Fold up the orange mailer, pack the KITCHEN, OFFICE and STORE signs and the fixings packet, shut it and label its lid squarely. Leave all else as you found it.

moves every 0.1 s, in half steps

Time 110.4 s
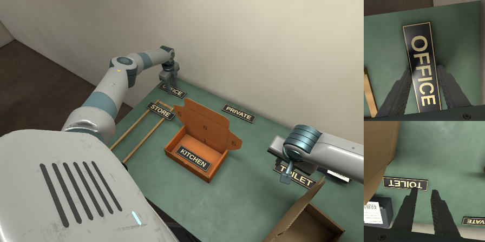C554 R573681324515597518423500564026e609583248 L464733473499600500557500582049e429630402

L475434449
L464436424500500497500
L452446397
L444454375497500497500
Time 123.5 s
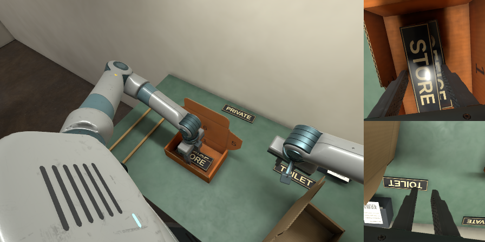C554 R573681324515597518423500564026e609583248 L492728359500600500560500580063e424634401

L498404499e500448513
L490400502499500502503
L456416529500498500500
L418438557501496498503
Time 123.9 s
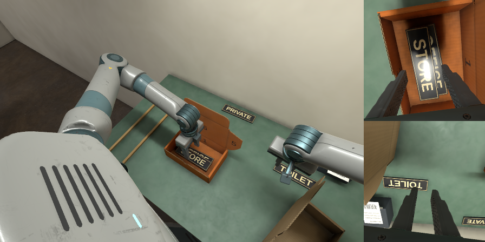C554 R573681324515597518423500564026e609583248 L491714360501600500560500580066e420625403

L385458579501496496500
L372468592502494494503
L376472603503494493500
L387472614505494491503
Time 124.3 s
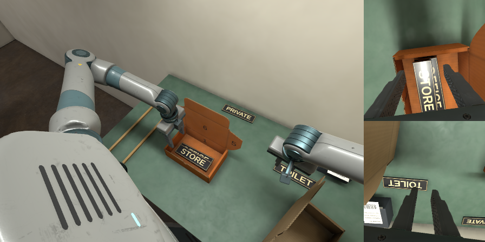C554 R573681324515597518423500564026e609583248 L472708374504600501557497582073e392616398

L408470629503494493500
L429470641502494494500
L463470650501494498500
L493474654500494503500
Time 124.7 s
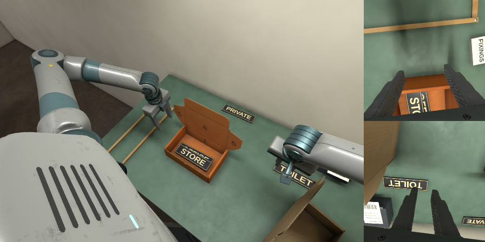C554 R573681324515597518423500564026e609583248 L460704396507600502554495584076e375608390

L537482645499494507500e567502539
L575492630498494509503e607514556
L608506611498494509500e645524566
L625518591500494510500
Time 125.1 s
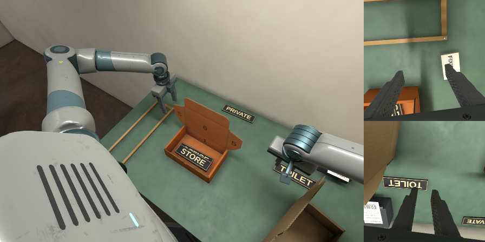C554 R573681324515597518423500564026e609583248 L468702419503600500552498586079e388610397

L612536565
L588546541
L553540520502498501500
L528524507
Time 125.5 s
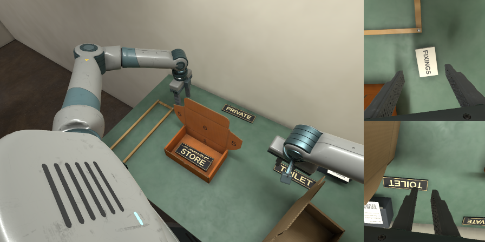C554 R573681324515597518423500564026e609583248 L484709428500600499550501587079e406615403

hold
hold
hold
hold
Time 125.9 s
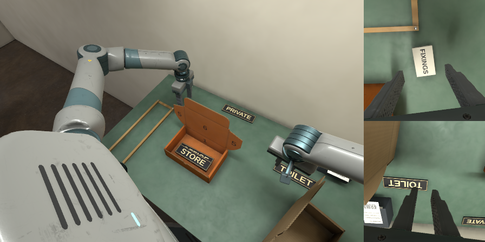C554 R573681324515597518423500564026e609583248 L485710428500600500550500587079e408616403

hold
hold
L500538497
L501578498502500501500
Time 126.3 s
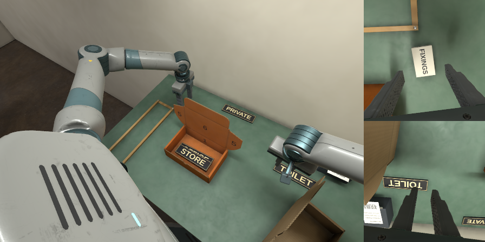C554 R573681324515597518423500564026e609583248 L485713428500600500550500587079e408616403

L501604498
L501606498e537544499
L500590497
L497570497
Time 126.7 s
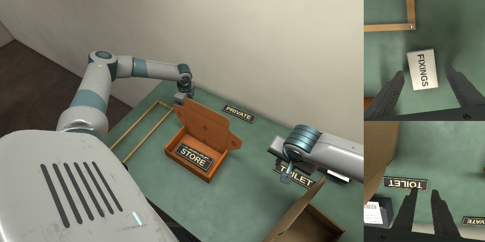C554 R573681324515597518423500564026e609583248 L486729428499600500550501587079e413623403

L500542497
L498522496
hold
L500500497500500500496
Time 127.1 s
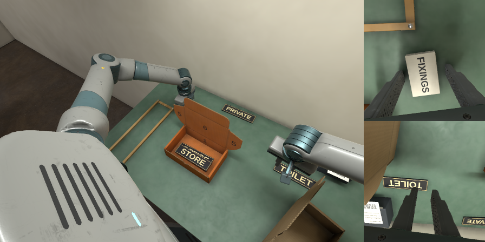C554 R573681324515597518423500564026e609583248 L485734428500600500550500587079e415625402

hold
L500496497500500500496
hold
L500496497500500500496
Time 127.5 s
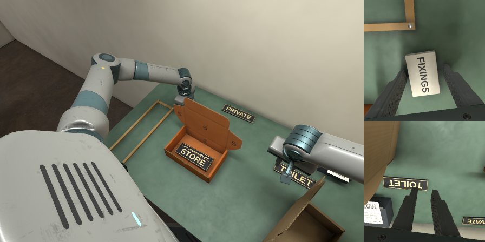C554 R573681324515597518423500564026e609583248 L485734428499600500550500587066e415625402

hold
L500498497500500500496
L501498498
L501498498500500500496
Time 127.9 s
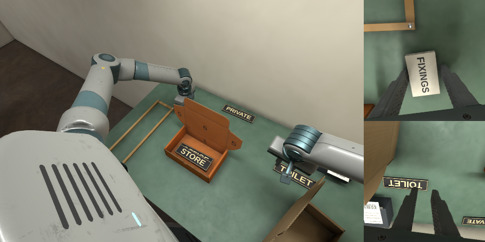C554 R573681324515597518423500564026e609583248 L485734428499600500550500587058e415626402

hold
L500496497500500500496
hold
L500496497503500500496
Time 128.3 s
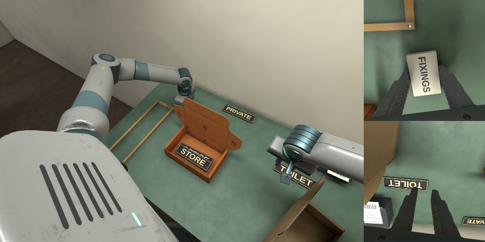C554 R573681324515597518423500564026e609583248 L486734428499600500550501587052e415626402

hold
L500498497500500500496
L500498497500500500500
hold
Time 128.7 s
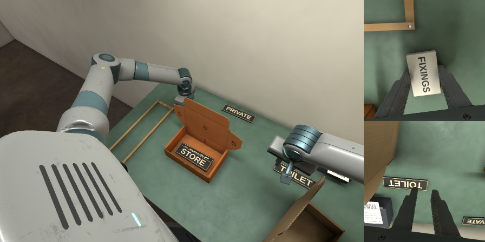C554 R573681324515597518423500564026e609583248 L486734428500600500550500587051e415626402

L500498497500500500506
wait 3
L500468497
L501434496
L505390494500502500500
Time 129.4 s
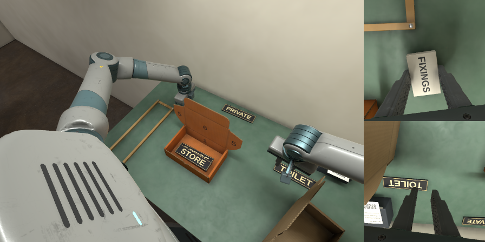C554 R573681324515597518423500564026e609583248 L486728428500600500550500587051e414624402

L508362491
L510346488500504500500e478440505
L510340485e481434505
L511338480
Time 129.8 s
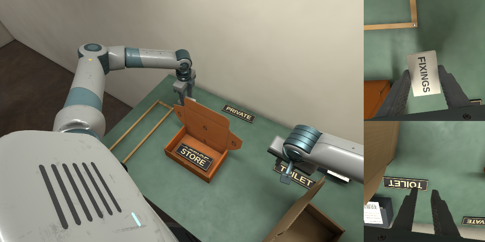C554 R573681324515597518423500564026e609583248 L487705427500600501551500586051e409615403

L510338478499504502500
L508340471
L503340464499504502500
L501344452500504500500
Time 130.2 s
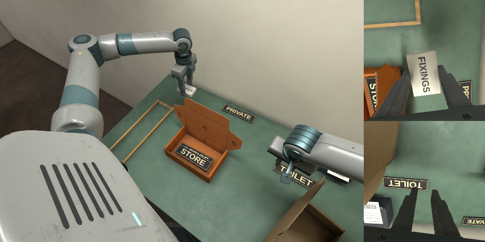C554 R573681324515597518423500564026e609583248 L489679422500600500553500585051e406606403

Re500504503 L496352435e491450498
L495370411500504500500
L493390388499504502500
L493422366499504502500
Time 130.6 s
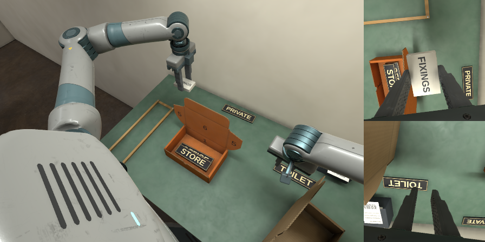C554 R573681324515597518423500564026e609583248 L488659409500600501555499584051e403599402

L494450351499504502500
L498480341499504502500
L502506339
L505538347497504500500e542506511
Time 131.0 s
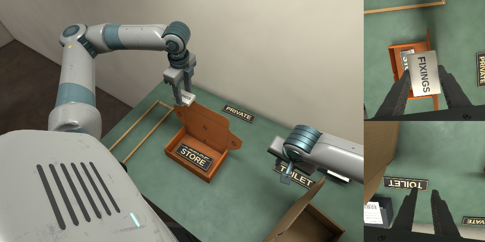C554 R573681324515597518423500564026e609583248 L487656385500600502556499583051e405597403

L509568358497504500500e557518513
L513600382497504500500e560536515
L516626405497504500500e560556512
L517640431e555568508
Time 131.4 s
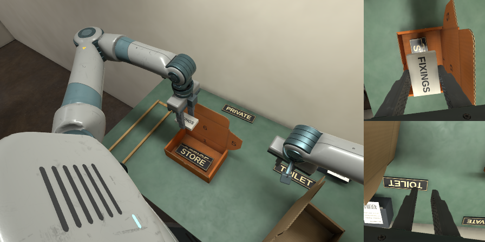C554 R573681324515597518423500564026e609583248 L489672367499600501558500581051e413601405

L517650447498504499500e547578505
L516654461e544582500
L514652470
L512636479
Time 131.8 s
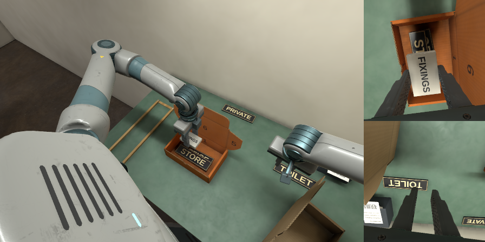C554 R573681324515597518423500564026e609583248 L492696362499600500559500581051e421614405

L509614486501502498500
L505574491
hold
hold
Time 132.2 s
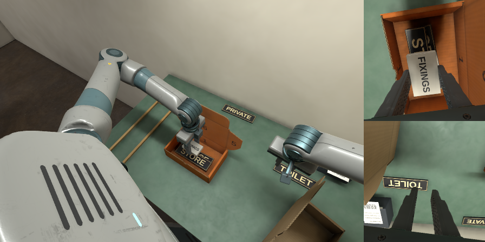C554 R573681324515597518423500564026e609583248 L493709360500600501560500580051e423622404

L500502497500500500500
hold
L500498497
L500502497
L500524497
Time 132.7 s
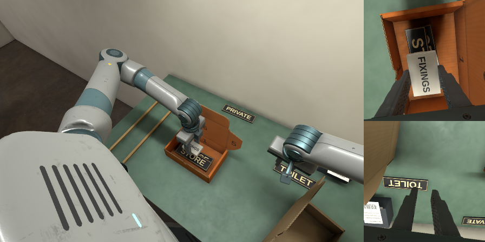C554 R573681324515597518423500564026e609583248 L493709360500600500560500580051e423622404

L501552496498500499500
L501574496
L500582497
L500574497
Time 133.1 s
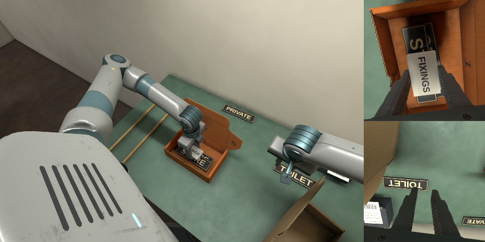C554 R573681324515597518423500564026e609583248 L493720360500600499560501580051e424628403

L498560499500500500514
L500536497
L500518497
hold
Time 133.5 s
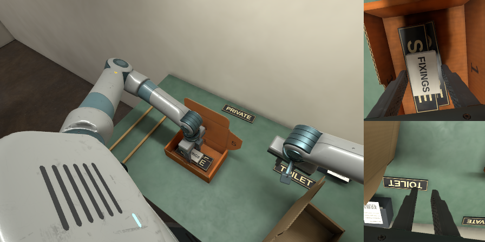C554 R573681324515597518423500564026e609583248 L493727360500600499560501580065e424632402

hold
hold
L498470499501500498500e503480505
L498440499
L498416499503500500500
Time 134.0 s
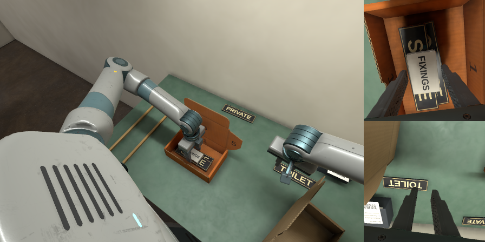C554 R573681324515597518423500564026e609583248 L493724360500600500560500580065e424630402

L498404496
L498386493504500501500
L498368490506502499500
L496352492506504502500
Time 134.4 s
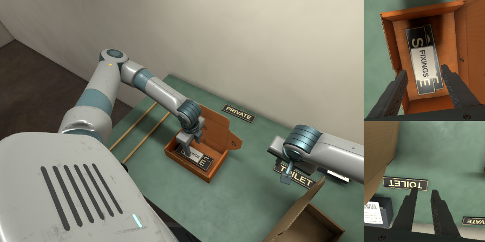C554 R573681324515597518423500564026e609583248 L493707360501600502560498580065e423622404

L497348495505504507500e521418512
L498360499504504508500
L500384500501502508500
L502424501501502506500
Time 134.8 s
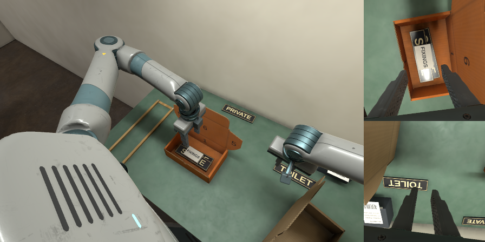C554 R573681324515597518423500564026e609583248 L493684360498600504561498579065e425609406

hold
L498484499
hold
L500496497
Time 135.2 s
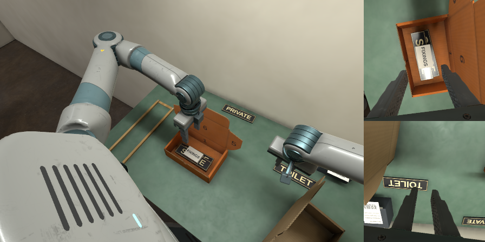C554 R573681324515597518423500564026e609583248 L493680360496600504562499579065e426607406

hold
hold
B496505501
B490514502
B482524503
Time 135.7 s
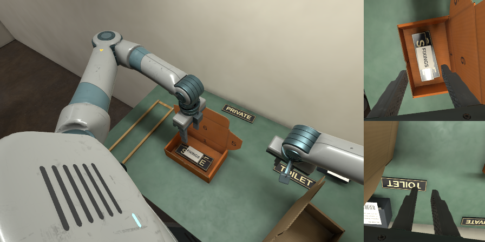C554 R571682325514597519423499564026e606583249 L491679360496600504562499579065e423607407

B476533504
B470541505
B466547506
B462550506
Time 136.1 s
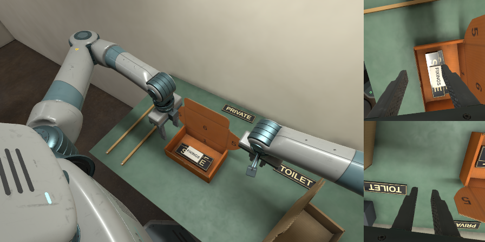C554 R548681331515597519422500563026e586583256 L467679365496600504560499580065e400607411

B461552506
B461552507
B463550507
B466546506
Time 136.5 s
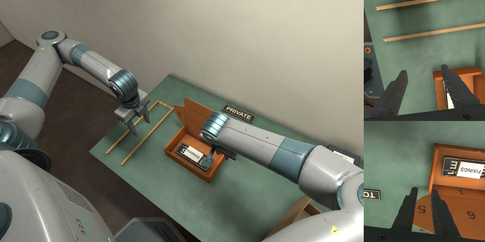C554 R519681339515597519421500561026e558583264 L437679371496600504559499581065e370607415

B470540505
B475533505
B482525504
B489515502
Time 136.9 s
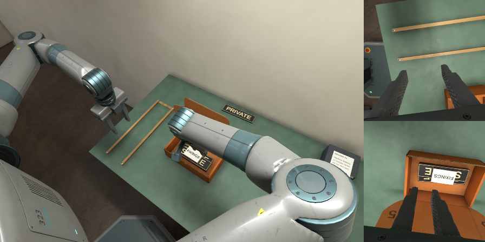C554 R499681343514597519420500560026e540583269 L417679375497600504558499582065e350607418

B496506500
hold
hold
hold
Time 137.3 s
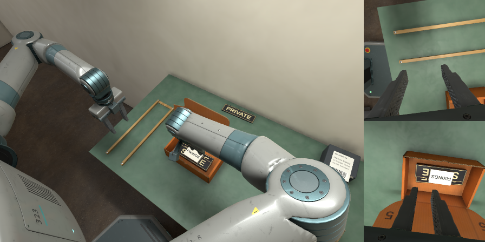C554 R499682344514597519420500560026e538583269 L417680375496600504558499582065e348607418

hold
hold
hold
hold
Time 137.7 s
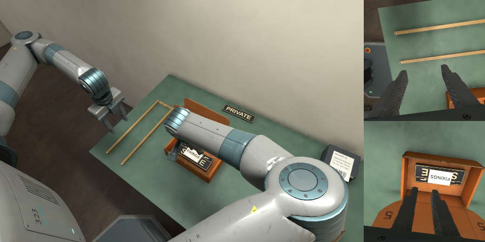C554 R498681344514597519420500560026e538583270 L416679375496600504558499582065e347607418

hold
hold
hold
hold
hold
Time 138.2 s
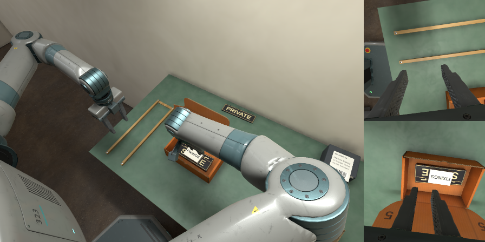C554 R498681344514597519420500560026e538583270 L416679375496600504558499582065e347607418

Re508534494
Re516560485
Re519586482
Re519592479
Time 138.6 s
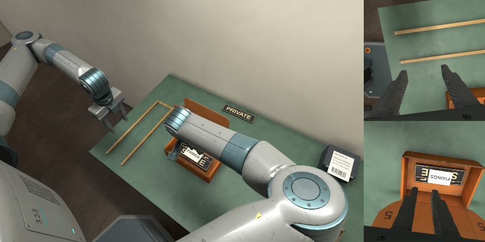C554 R498681344514597519420500560026e540590268 L416680375496600504558499582065e347607418

Re513596485
Re509594484
Re504596487
Re499596489
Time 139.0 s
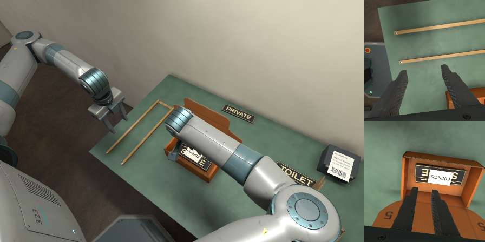C554 R498681344514597519420500560026e542605265 L416679375496600504558499582065e347607418

Re495584493
hold
hold
hold
